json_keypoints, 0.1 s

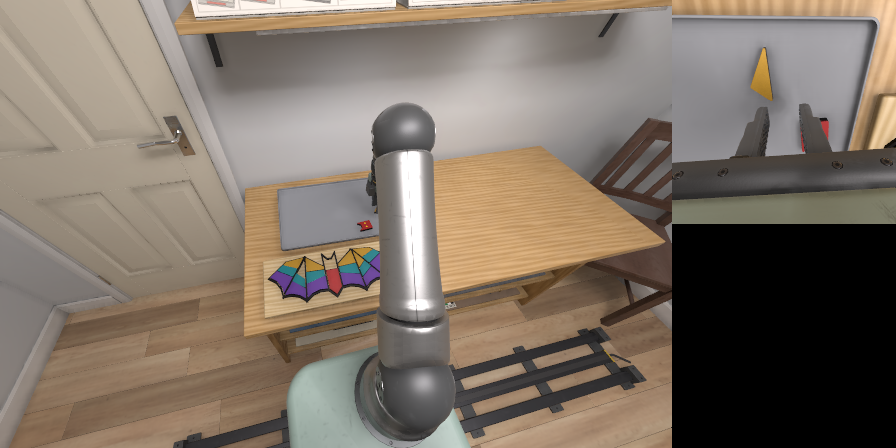R 595 -164 57, 0 -1 -100, -100 -5 0, 31. Base. Head -14 50. Camera 7 132 726, 62 -15 -77, -23 -97 0
{"arm": {"points": [595.2, -162.8, 176.9, 619.9, -162.5, 56.8, 569.5, -165.2, 57.0]}, "base": [0.0, 0.0, 0.000], "head": [-0.237, 0.876]}

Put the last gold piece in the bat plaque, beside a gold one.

{"arm": {"points": [616.9, -184.5, 167.1, 642.2, -183.3, 47.1, 591.8, -186.2, 47.1]}, "base": [0.0, -0.1, 0.000]}
